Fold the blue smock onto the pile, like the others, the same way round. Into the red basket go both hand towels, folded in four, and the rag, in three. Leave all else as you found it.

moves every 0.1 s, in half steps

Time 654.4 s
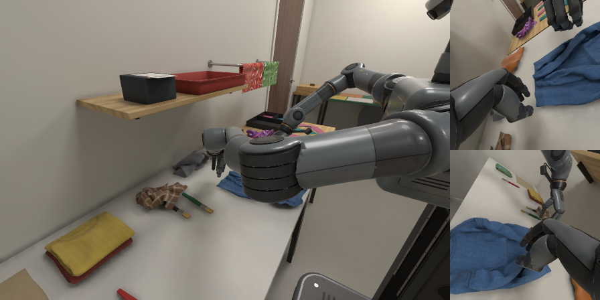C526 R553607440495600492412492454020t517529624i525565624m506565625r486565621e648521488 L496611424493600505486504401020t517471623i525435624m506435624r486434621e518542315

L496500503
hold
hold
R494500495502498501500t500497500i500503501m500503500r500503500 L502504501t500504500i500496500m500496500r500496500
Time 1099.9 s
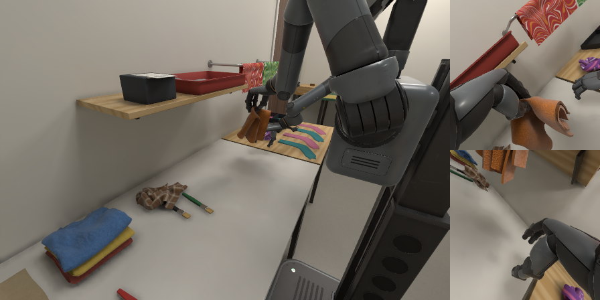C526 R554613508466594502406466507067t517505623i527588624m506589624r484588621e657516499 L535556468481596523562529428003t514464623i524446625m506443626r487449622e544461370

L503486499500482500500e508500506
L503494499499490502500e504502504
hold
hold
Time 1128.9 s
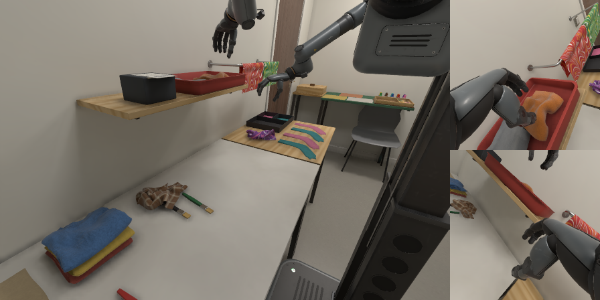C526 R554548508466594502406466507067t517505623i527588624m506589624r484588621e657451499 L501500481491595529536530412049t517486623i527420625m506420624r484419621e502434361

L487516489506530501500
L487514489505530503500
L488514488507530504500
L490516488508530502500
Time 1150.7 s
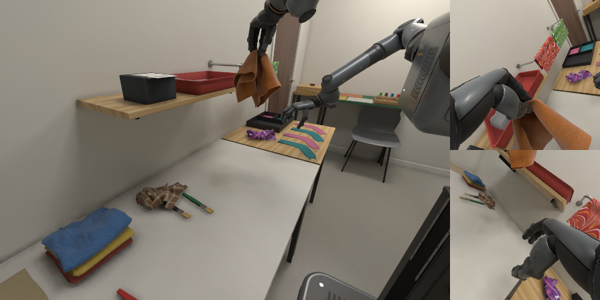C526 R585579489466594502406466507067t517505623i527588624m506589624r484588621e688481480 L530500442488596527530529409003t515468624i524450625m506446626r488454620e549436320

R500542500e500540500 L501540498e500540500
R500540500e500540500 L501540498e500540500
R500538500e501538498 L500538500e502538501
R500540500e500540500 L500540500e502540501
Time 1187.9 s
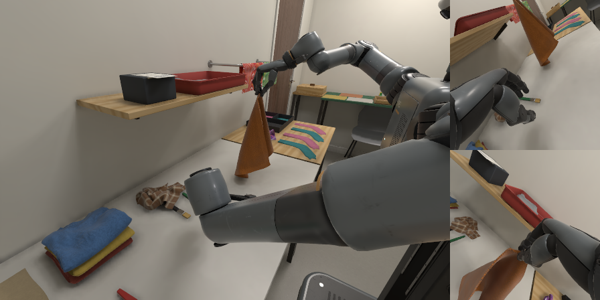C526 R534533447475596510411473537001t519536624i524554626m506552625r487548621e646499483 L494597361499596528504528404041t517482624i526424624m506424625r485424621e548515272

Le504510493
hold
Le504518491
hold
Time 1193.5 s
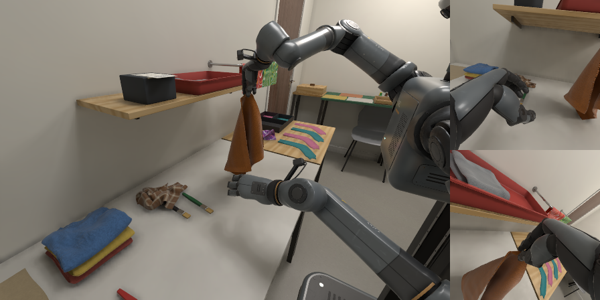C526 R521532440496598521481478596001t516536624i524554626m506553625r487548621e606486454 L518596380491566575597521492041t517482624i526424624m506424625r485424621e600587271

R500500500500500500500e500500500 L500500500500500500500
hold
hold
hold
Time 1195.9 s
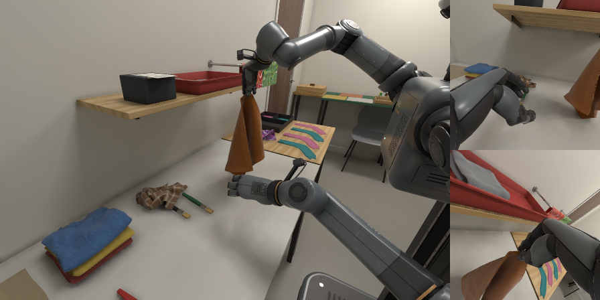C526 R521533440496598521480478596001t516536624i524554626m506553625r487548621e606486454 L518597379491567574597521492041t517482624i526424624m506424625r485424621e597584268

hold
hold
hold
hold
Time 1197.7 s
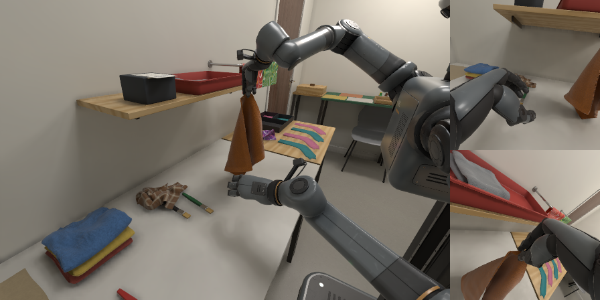C526 R521533440496598521480478596001t516536624i524554626m506553625r487548621e606486454 L518597379491567574597521492041t517482624i526424624m506424625r485424621e584572261

Le448442483
Le450442489
Le465458494
hold
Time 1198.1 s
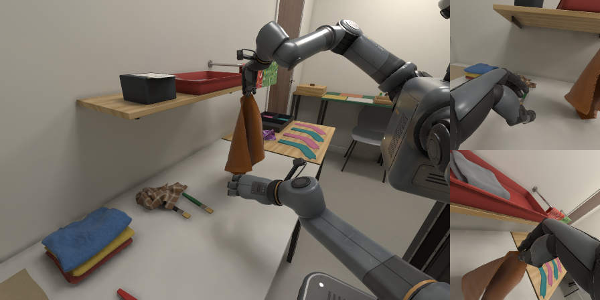C526 R521533440496598521480478596001t516536624i524554626m506553625r487548621e606486454 L518597379491567574597521492041t517482624i526424624m506424625r485424621e575560258

L500500500
hold
hold
hold
hold
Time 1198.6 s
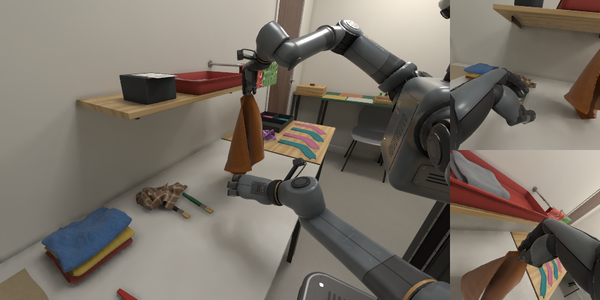C526 R521532440496598521480478596001t516536624i524554626m506553625r487548621e606486454 L518597379492567574597521492041t517482624i526424624m506424625r485424621e574560258

hold
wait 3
R500510500500502500500e499498497
R500524500500504500500e498496495
R501538503500504500500e495496491
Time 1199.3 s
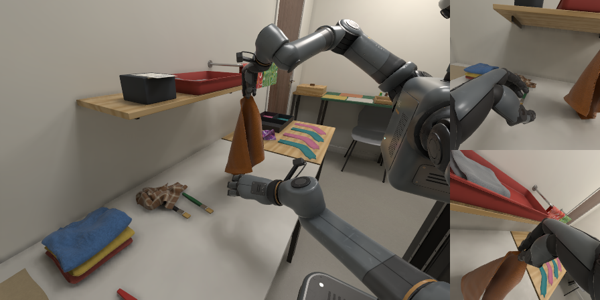C526 R521535440496598521481478596001t516536624i524554626m506553625r487548621e606486453 L518597379492567574597521492041t517482624i526424624m506424625r485424621e575560258

R501548507500506500500e494504495
R502550510499506502500e492512503
R503550513
R505550518498494499500
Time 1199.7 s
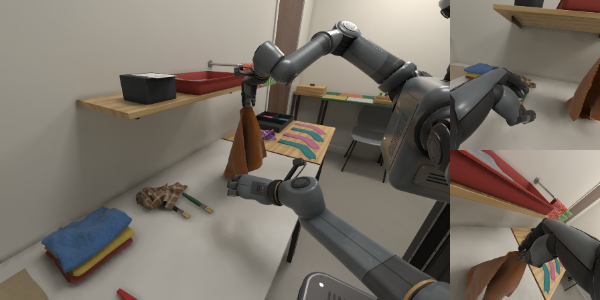C526 R521546442497598521485479596001t516536624i524554626m506553625r487548621e605488453 L518597379492567574597521492041t517482624i526424624m506424625r485424621e575560258

R507548521498484499500
R509544527500480500500
R510544529500480500500
R510544529499478502500
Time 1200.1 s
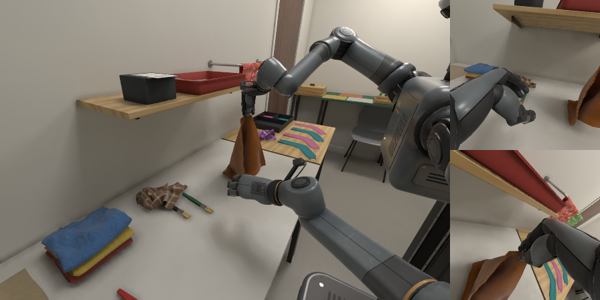C526 R523556448494598520472479594001t517536624i524554626m506553625r487548621e608491461 L518597379492567574597521492041t517482624i526424624m506424625r485424621e575560258

R509542531499476502500
R510538534500474500500
R512538535500474500500
R514538536498474499500
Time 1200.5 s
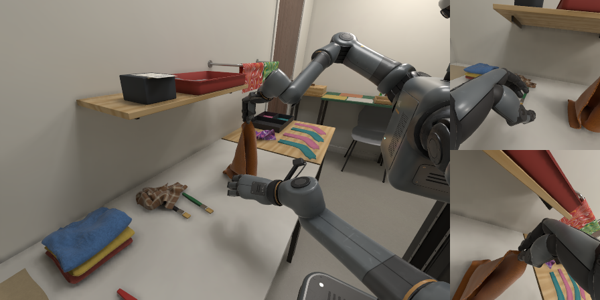C526 R524564455490598519456479587001t517536624i524554626m506553625r487548621e615495469 L518597379492567574597521492041t517482624i526424624m506424625r485424621e575560258

R513536537498474499500
R513538537500474500500
R513538537500474500500
R514538536500476500500
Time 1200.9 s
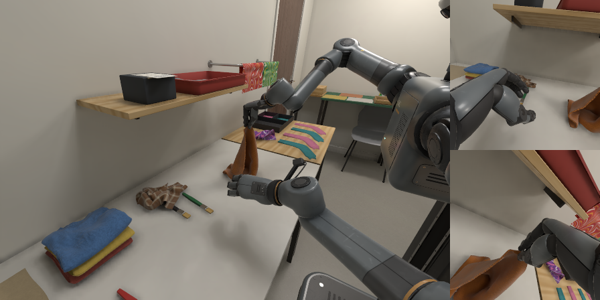C526 R527573463487598517439479577001t517536624i524554626m506553625r487548621e624499476 L518597379492567574597521492041t517482624i526424624m506424625r485424621e575560258

R514538536499476502500
R512536535499474502500
R513536537498474499500
R512528530498480499500
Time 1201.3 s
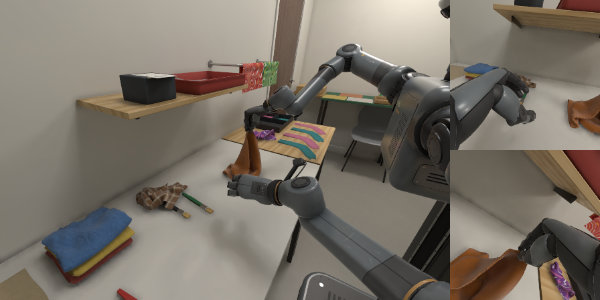C526 R529581470485598514426479564001t518536624i524554626m506553625r487548621e633504482 L518597379492567574597521492041t517482624i526424624m506424625r485424621e575560258

R507520521500486500500
R504510511
hold
hold
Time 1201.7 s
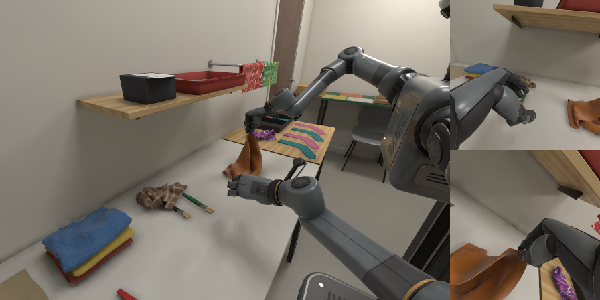C526 R530583474484598513422479559001t518536624i524554626m506553625r487548621e636506483 L518597379492567574597521492041t517482624i526424624m506424625r485424621e575560258

hold
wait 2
R504500504500496500500
R510502512500492500500
R516504521499488502500e529498505
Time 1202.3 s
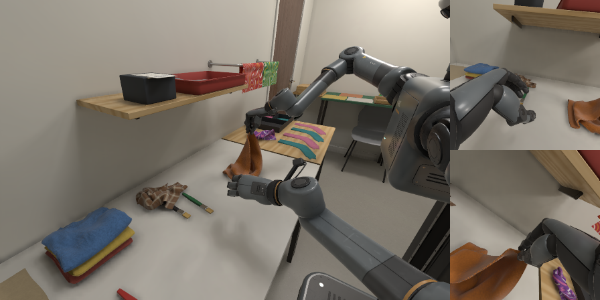C526 R531584474483598512421479557001t518536624i524554626m506553625r487548621e638506484 L518597379492567574597521492041t517482624i526424624m506424625r485424621e575560258

R520504528501486503500
R521502530502486501500
R521504530500484500500
R519504529499484502500
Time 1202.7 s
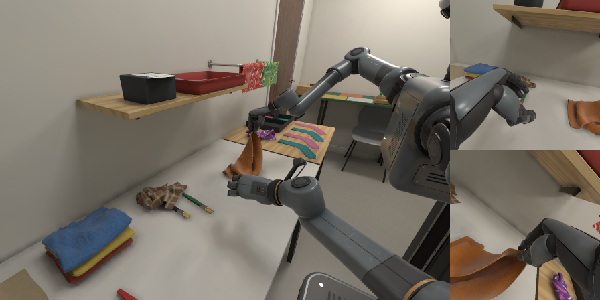C526 R535584481481598511415478548001t518536624i524554626m506552625r487548621e646506485 L518597379492567574597521492041t517482624i526424624m506424625r485424621e575560258

R520504528499486502500
R516504521500488500500
R512502517500492500500
R505500509500496500500
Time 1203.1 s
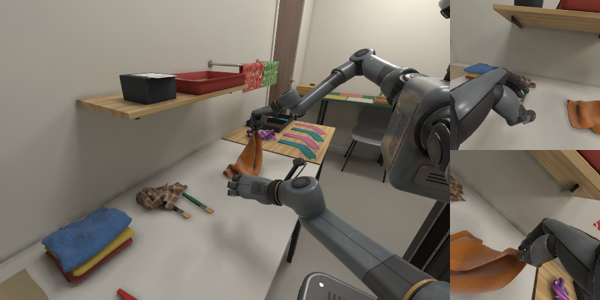C526 R539585486480597509411478541001t519536624i524554626m506552625r487548621e652507486 L518597379492567574597521492041t517482624i526424624m506424625r485424621e575560258

hold
hold
hold
hold
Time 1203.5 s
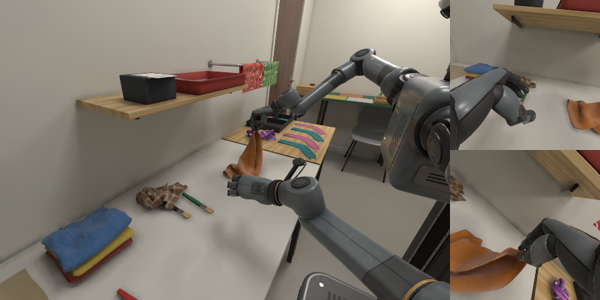C526 R539585486480597509411478540000t519536624i524554626m506552625r487548621e652507486 L518597379492567574597521492041t517482624i526424624m506424625r485424621e575560258

hold
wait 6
L499500502
L498502508500502500500
L498506517498504499500
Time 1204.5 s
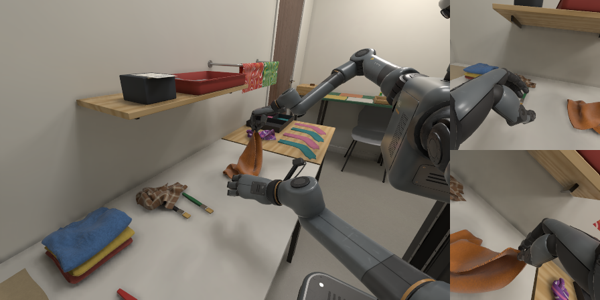C526 R539585486479597509411478540000t519536624i524554626m506552625r487548621e652507486 L518597380492567574597521492041t517482624i526424624m506424625r485424621e574561258

L497508525498506499500
L497508532498506499500
L500510540496510500500e470520525
L501512547494512499500e464520532
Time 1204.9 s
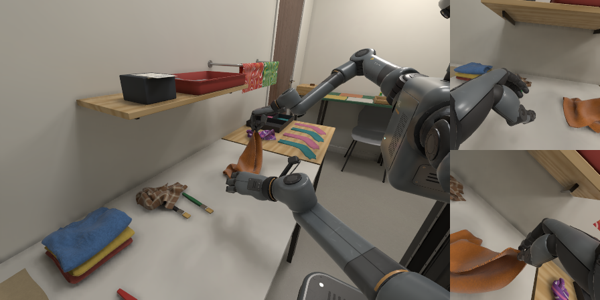C526 R539585486480597509411478540000t519536624i524554626m506552625r487548621e652507486 L517599387496568573597520486041t517482624i526424624m506424625r485424621e568564263

L504512555494514499500
L508512562493518501500
L511514568490520502500
L515512570487524503500
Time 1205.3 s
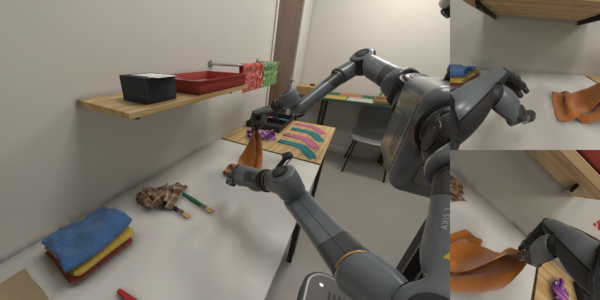C526 R539585486480597509411478540000t519536624i524554626m506552625r487548621e652507486 L519602400505572569594520473041t517482624i526424624m506424625r485424621e558568272

L519512574487526505500
L522512573484528505500
L525512572483530507500e436482567
L526512569479530510500e437474569
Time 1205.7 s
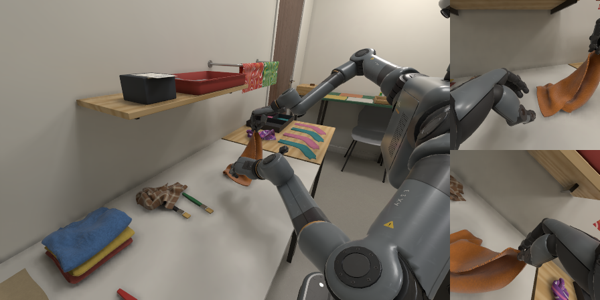C526 R539585486480597509411478540000t519536624i524554626m506552625r487548621e652507486 L524605415515580558586519452041t517482624i526424624m506424625r485424621e545567286

L525512562478530514500e443470570
L523510554477530515500e449464568
L519510547478530518500e453458568
L514510540478528518500e457452564
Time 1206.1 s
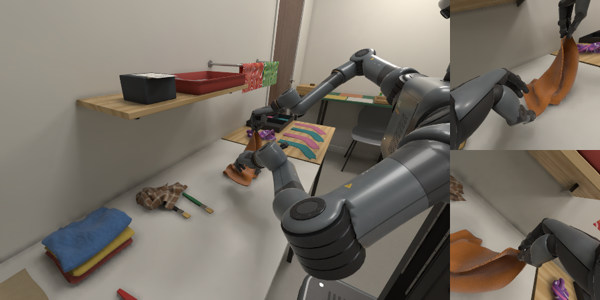C526 R539585486480597509411478540000t519536624i524554626m506552625r487548621e652507486 L529609427516590540570518431041t517482624i526424624m506424625r485424621e534559301

L508510533478526518500e464448560
L501508525477524520500e471450555
L497504519478520518500e476450553
L494502513480518517500e481452542
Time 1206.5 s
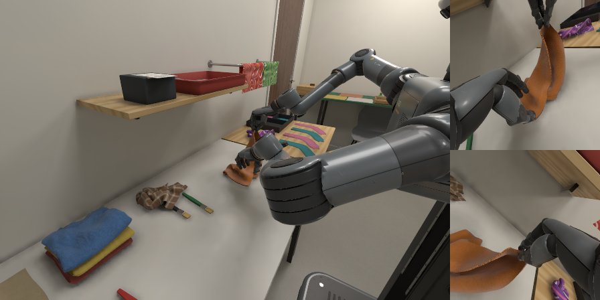C526 R539585486480597509411478540000t519536624i524554626m506552625r487548621e652507486 L529611432508597522555514417041t517482624i526424624m506424625r485424621e527549313

L489500508483514516500e487458536
L488500505486512515500e490464533
L489498504488510512500e493468523
L490498502491506509500e496476518
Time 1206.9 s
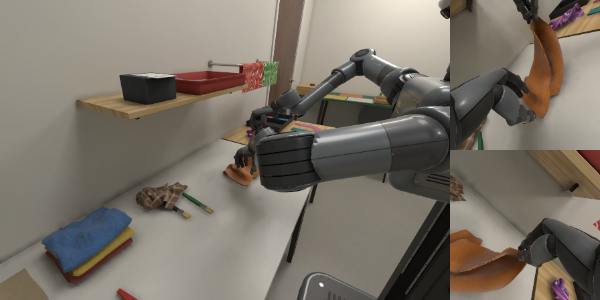C526 R539585486480597509411478540000t519536624i524554626m506552625r487548621e652507486 L527611433499599510545510411041t517482624i526424624m506424625r485424621e525541320

L495498502495504506500
hold
L500500500
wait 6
L503500499
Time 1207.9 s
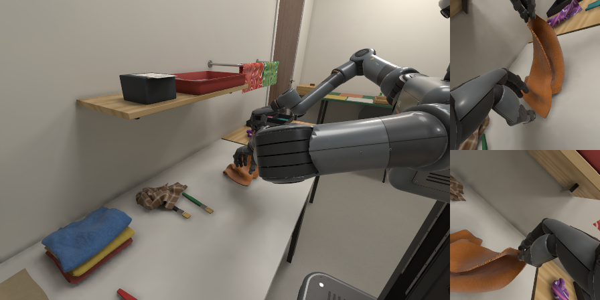C526 R539585486480597509411478540000t519536624i524554626m506552625r487548621e652507486 L526611433496600508543509410041t517482624i526424624m506424625r485424621e525539321

hold
hold
hold
L500506500
L499514502
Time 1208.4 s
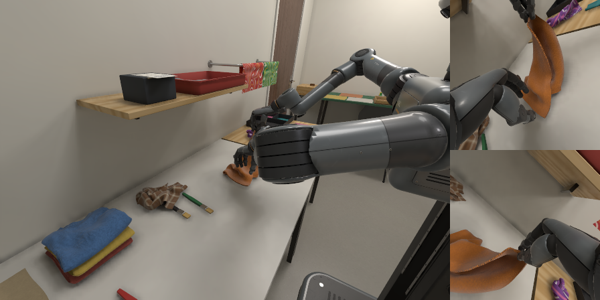C526 R539585486480597509411478540000t519536624i524554626m506552625r487548621e652507486 L526611433496600508543509410041t517482624i526424624m506424625r485424621e525539322

L501524503
L501532503
L502536501
L502534501
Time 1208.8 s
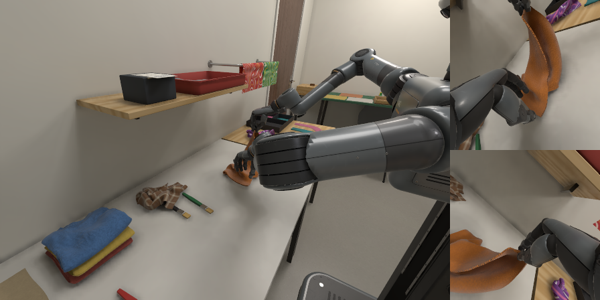C526 R539585486480597509411478540000t519536624i524554626m506552625r487548621e652507486 L526618434496600508543509410041t517482624i526424624m506424625r485424621e526544323

L502534501
L502534501
L500534500
L500532500e505518509
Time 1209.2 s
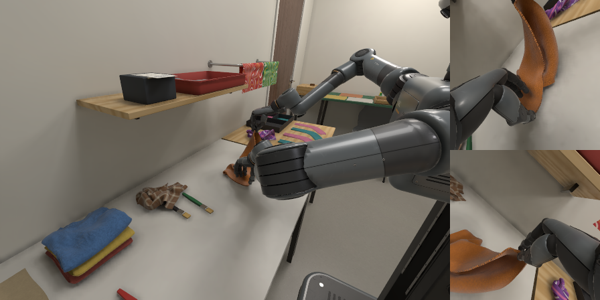C526 R539585486480597509411478540000t519536624i524554626m506552625r487548621e652507486 L526625434496600508543509410041t517482624i526424624m506424625r485424621e527549324

L502528501
L500518500
L500510500
hold
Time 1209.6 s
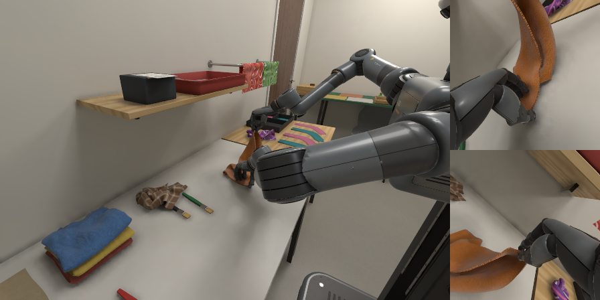C526 R539585486480597509411478540000t519536624i524554626m506552625r487548621e652507486 L526630434496600508543509410041t517482624i526424624m506424625r485424621e528551325

hold
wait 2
L500504500
L500506500
L500506500
